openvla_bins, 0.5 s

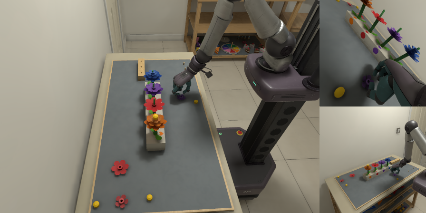R 113 -65 1157, -2 69 72, -92 27 -29, 9, tips 17 30 106, 18 64 108, 6 43 74, -10 41 66, -21 39 59. Base. Camera 819, 2 -70 -72

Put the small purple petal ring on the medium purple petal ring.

129 133 133 127 128 128 24 128 128 128 128 128 128 128 128 128 128 128 128 128 128 128 128 128 128
